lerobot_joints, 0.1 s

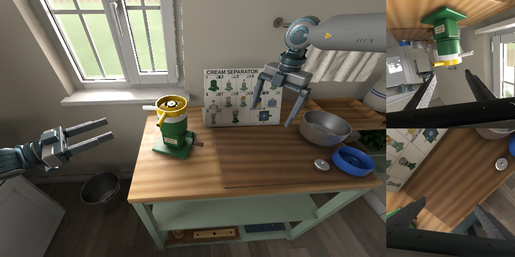R joints 128 52 -123 104 -69 83 103, 574 -349 231, 0 1 -100, -86 -51 0, 128. L joints 100 76 -125 117 38 31 38, 570 234 221, 46 -89 0, 89 46 0, 76. Torso joints 696. Base. Camera 138 -10 579, 74 -9 -67, -12 -99 0
{"right_j1.pos": 127.7, "right_j2.pos": 52.1, "right_j3.pos": -123.4, "right_j4.pos": 103.7, "right_j5.pos": -68.6, "right_j6.pos": 82.8, "right_j7.pos": 103.0, "right_grip.pos": 100, "left_j1.pos": 99.7, "left_j2.pos": 75.8, "left_j3.pos": -125.0, "left_j4.pos": 117.3, "left_j5.pos": 37.8, "left_j6.pos": 30.6, "left_j7.pos": 37.9, "left_grip.pos": 60, "t1.pos": 696.1, "forward.pos": 0.0, "left.pos": 0.0, "turn_left.pos": 0.0}

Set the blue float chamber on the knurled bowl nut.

{"right_j1.pos": 128.1, "right_j2.pos": 61.3, "right_j3.pos": -124.7, "right_j4.pos": 104.8, "right_j5.pos": -73.0, "right_j6.pos": 85.3, "right_j7.pos": 93.8, "right_grip.pos": 100, "left_j1.pos": 99.6, "left_j2.pos": 75.8, "left_j3.pos": -124.9, "left_j4.pos": 117.3, "left_j5.pos": 37.8, "left_j6.pos": 30.5, "left_j7.pos": 37.8, "left_grip.pos": 60, "t1.pos": 696.1, "forward.pos": 0.1, "left.pos": 0.1, "turn_left.pos": 0.0}
